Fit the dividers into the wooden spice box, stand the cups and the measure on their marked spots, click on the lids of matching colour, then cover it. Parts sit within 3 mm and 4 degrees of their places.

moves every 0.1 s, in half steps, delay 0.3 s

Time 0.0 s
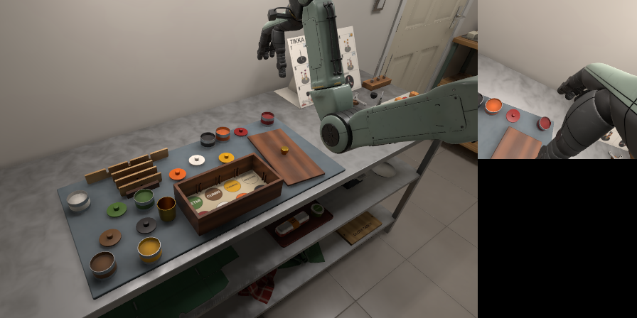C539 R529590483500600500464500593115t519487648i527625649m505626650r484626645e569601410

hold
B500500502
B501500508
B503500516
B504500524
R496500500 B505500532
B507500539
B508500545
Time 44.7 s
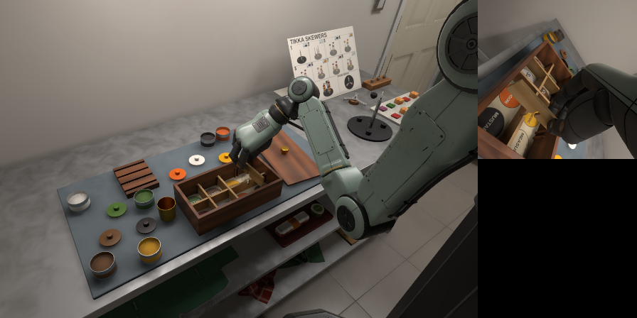C539 R510646430476595522418493444001t519545648i531565649m508566650r486552567e573624364

hold
hold
R498500499500502500500
R498502499
R498512499
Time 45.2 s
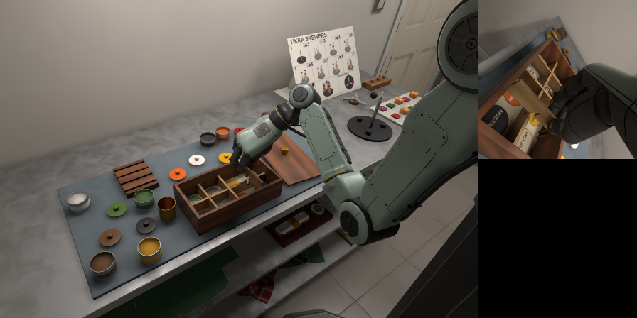C539 R510648429475594524418493443001t519545648i531565649m508566650r486552567e574625361

R500522500
R500532500
R500536500t502515495i498493498
R500534500
R500526500
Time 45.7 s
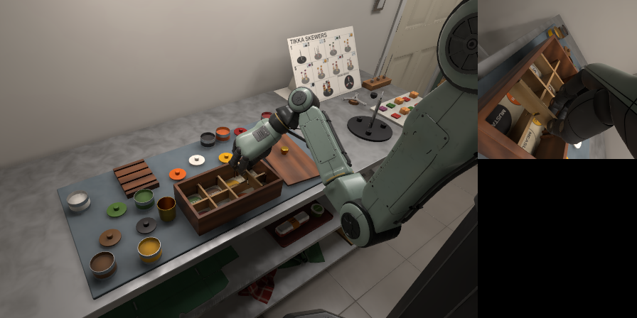C539 R510651429475594524417493444001t519545648i531565649m508566650r486552567e574625360

R500514500
R500504500
Rt502517494i498492496
Rt502519493i498491496m499491496
Rt502515495i499493497m500493497
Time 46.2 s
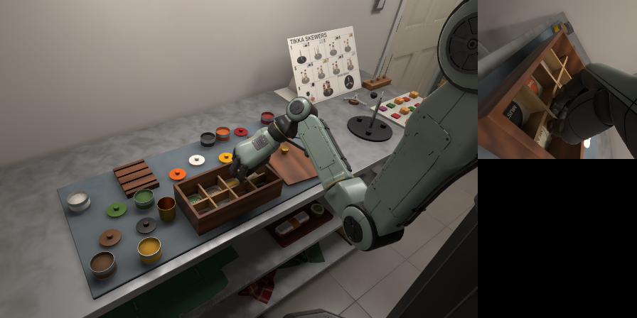C539 R510658429475594525417493444001t519545648i530565650m508566650r486552567e575625358

R500502500t501505499i500497500m500498499
Rt500499500i500500501m500501500
R500502500t500499500i500501500
Rt500499500m500501500
R500500500t500499500i500501500m500501500
R500496500i500501500
R500486500t500495500i499505500m500505500r500500501
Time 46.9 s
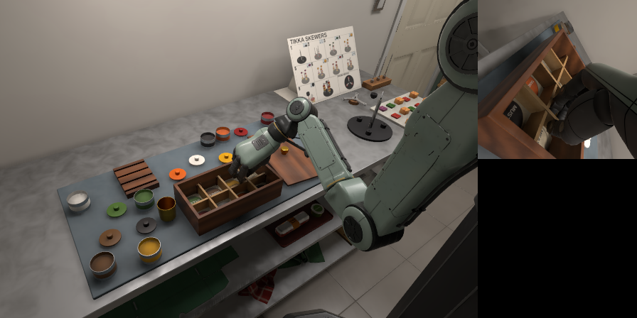C539 R510659429475594525417493444004t519544649i531566650m508567650r486552567e575625358

R497472498500502500500i500507500m500505500r500498506
R481454485497512498500i500505500r500497508
R462442473494524494500t500499500m500502500r500497508
R444448461493536493500r500499506
R432464451490544493500r500500505
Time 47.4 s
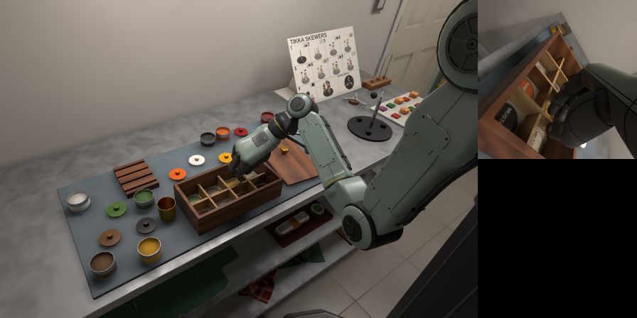C539 R509655429475594525417493445012t519540649i530571650m508571650r487551569e575625358

R428474449487546494500
R427480451486546496500
R427486451486548496500
R427492451487548499500
R427496451486548500500
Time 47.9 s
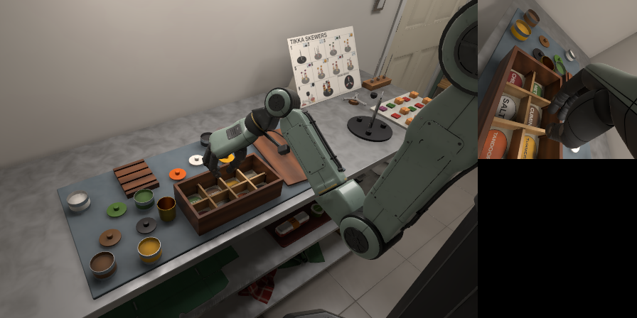C539 R493643417492597521402496481015t519539649i530573650m508573650r487549579e573626354

R428500449484548502500
R428506449484548502500
R430516450486546503500
R437526454488542504500
R457530470492530505500
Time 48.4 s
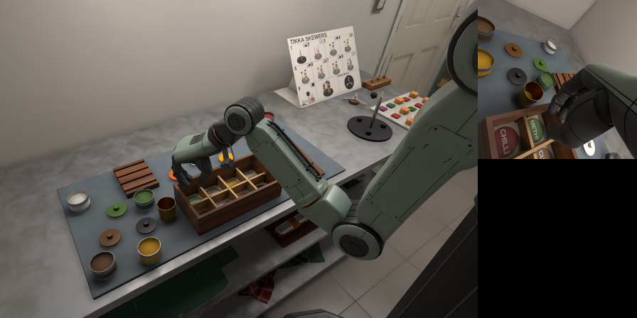C539 R475642404501599510403499524015t519539649i530573650m508573650r487549579e568625354

R481526485495514504500
R496516495
hold
R500500500500500500500
hold
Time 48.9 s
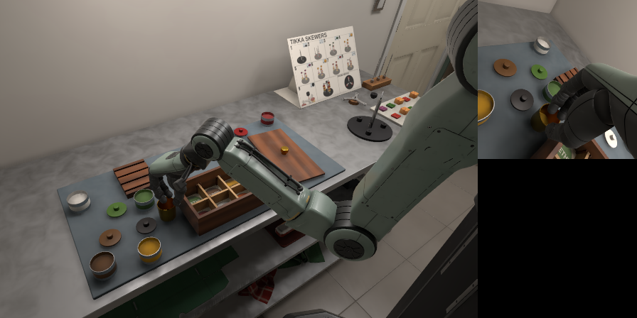C539 R461648394500600500416500554015t519539649i530573650m508573650r487549579e562625352

R498502499
R500510500
R502516501
R502522501
R500524500
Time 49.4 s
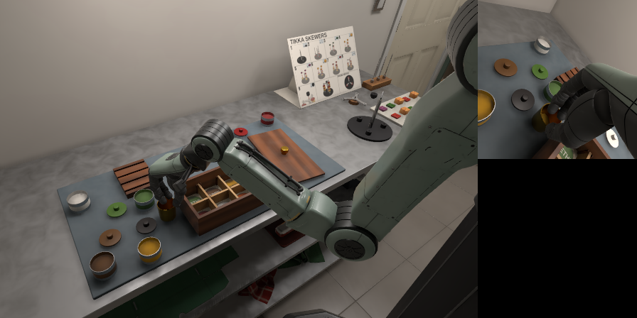C539 R461649394500600500416500554015t519539649i530573650m508573650r487549579e562625352

R500520500
R500516500
R500510500
Rt500502500i500498500m500499500
Rt500505500i500494500m500496500
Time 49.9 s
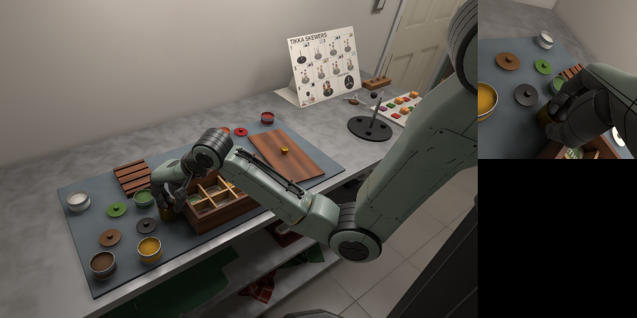C539 R461655394500600500416501554015t519539649i530573650m508573650r487549579e564625352

Rm500496500
Rt500505500i500493499m500496500
Rt500504500i500493499m500501500
Rt500502499i500497499m500499500
Rt501507497i499496498m500497498r500500498
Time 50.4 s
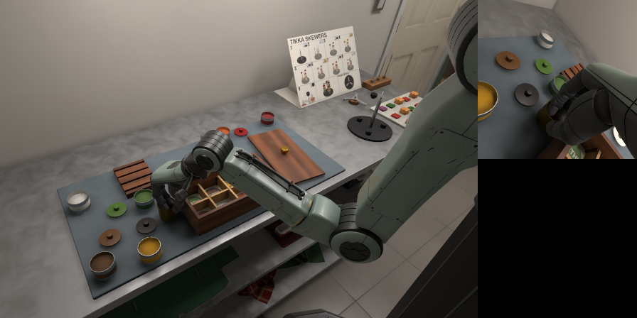C539 R461655394500600500416500554007t519543649i531569651m508569650r487549579e565625351

Rt502512496i498494497m499494498r500500496
R500498500t502514495i498493497m499494497
R500484500t502513496r500500496
R500466500r500500497
R499436502r500500497
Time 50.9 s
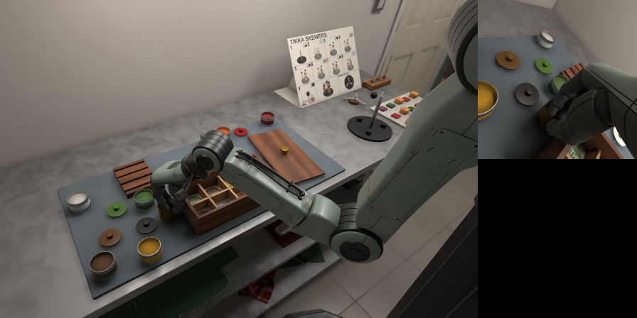C539 R461655394500600500416500554004t519544648i530567650m508568649r487549577e565625351

R502412504500502500500r500501497
R521406516502506501500
R545418529502508501500r500501497
R567442543502512501500
R581466555502518501500r500501497
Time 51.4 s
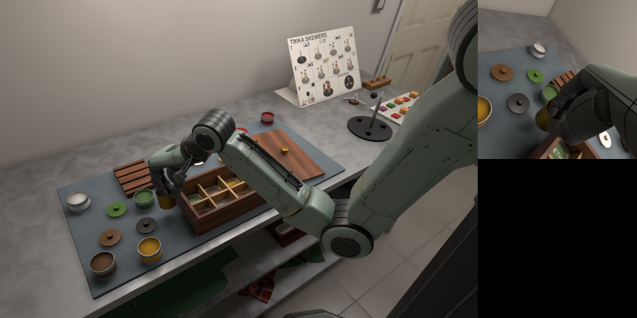C539 R462640394500600500416500555003t519545648i530567650m508568649r487549572e560624353

R590484560503520502500
R592494560503518502500
R591502559503518502500
R591508559505520503500
R591514559505520503500
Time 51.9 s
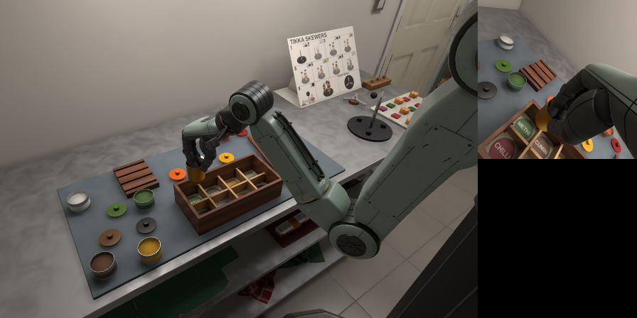C539 R482629408497600502425496566003t519545648i530567650m508568649r487551568e566625354

R591516559504518500500
R586518558504518500500
R579520551504518500500
R560516539504514500500
R539510525504508500500
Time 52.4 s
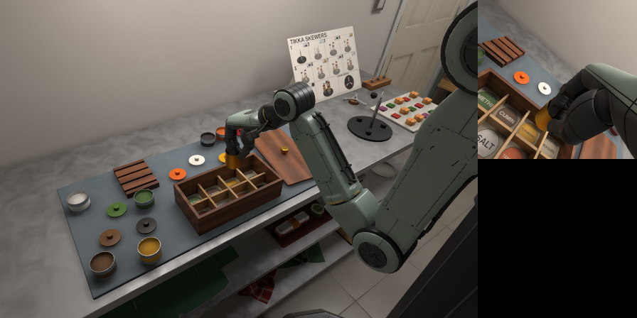C539 R505631422495600505436492577003t519545648i530567650m508568649r487551568e578626347

R518506512
R505502503501502498500t501512496i500494498m500494497r500501499
hold
hold
R500510500
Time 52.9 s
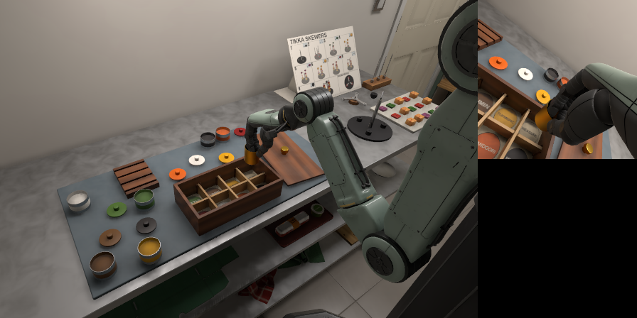C539 R519635431494599508445490583003t519545648i530567650m508568649r487551568e582626342

R500520500503500499500
R500534500
R501544498
R501552498
R500550500
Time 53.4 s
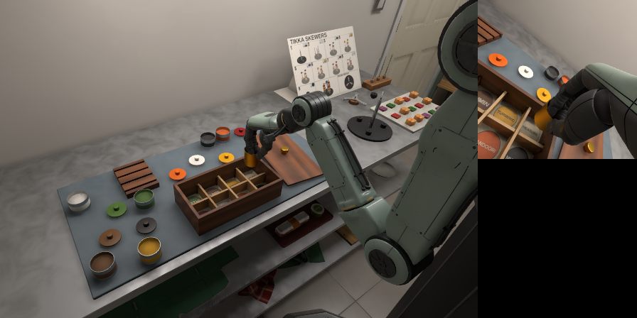C539 R518638432495599510445489583003t519545648i531566650m509568649r486552567e582626341

R500540500
R500530500
R500522500
R501514498t501509498i499496499m499495498
R501508498t500503499i500499499m500498499
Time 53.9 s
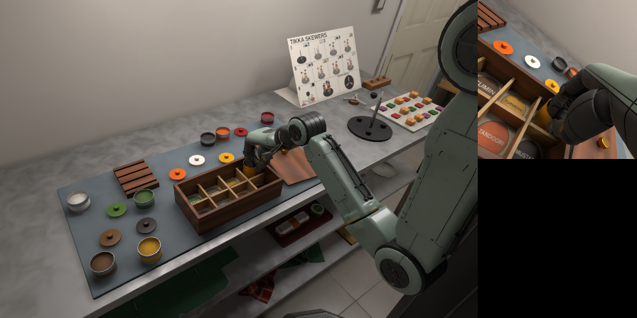C539 R519651432495599509445489583003t519545648i531566650m509568649r486552567e586626336

Rt500499500i500501500m500501500
hold
Rt500499500i500501500m500501500
Rt500499500i500501500
Rt500497500i500503500m500502500
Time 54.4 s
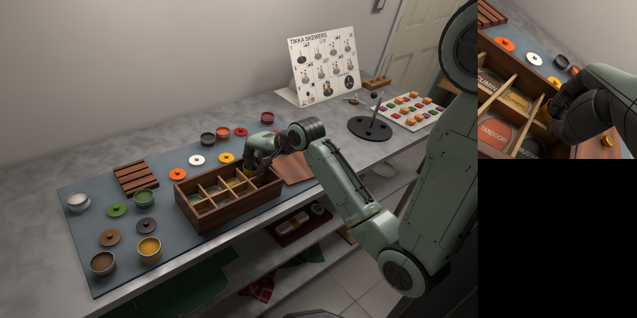C539 R519653431495599510445489583005t519544648i531568650m509569650r486552567e587625334

Rm500502499
Rt500496500m500502499
hold
Rt500496501
Rm500500501
R500500500i500499500
